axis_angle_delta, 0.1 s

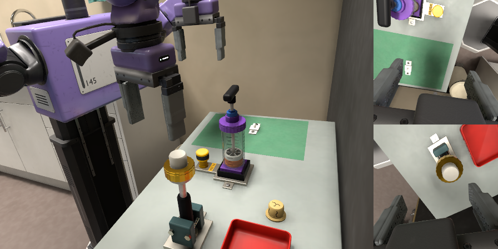R 499 -185 251, 0 0 -100, 99 -12 0, 94. L 398 96 291, 1 0 -100, -97 -23 -1, 94. Base. Camera 798 -452 436, -59 68 -44, 79 61 -11

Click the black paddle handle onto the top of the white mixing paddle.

right position: 0.1 0.0 0.0
left position: -0.5 0.3 0.1; rotation: 0.41 0.91 -0.02 0.7
base: 0.0 0.0 0.0
